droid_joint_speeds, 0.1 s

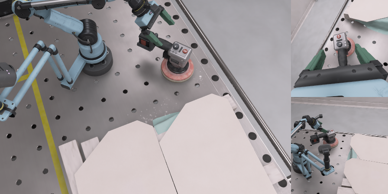R joints -31 -46 90 -23 53 -130, 292 96 227, 68 4 -73, -13 -98 -17, 94. Camera 478 -566 1035, -17 41 -89, 93 37 -1

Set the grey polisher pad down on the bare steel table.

done
